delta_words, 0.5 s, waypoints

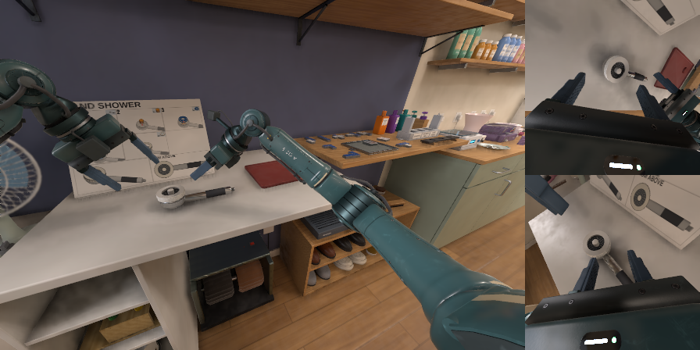R -175 210 451, -76 64 9, 11 0 99, 53. L -305 179 378, 31 87 38, 75 -47 47, 92. Base. Head -20 26. Camera 304, 0 45 89, 100 0 0

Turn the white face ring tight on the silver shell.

R right 49 down 8 away 20 ccw 18 tipright 1 L right 34 down 11 away 29 tipnear 19 ccw 28 tipleft 5 B500500500 E500500
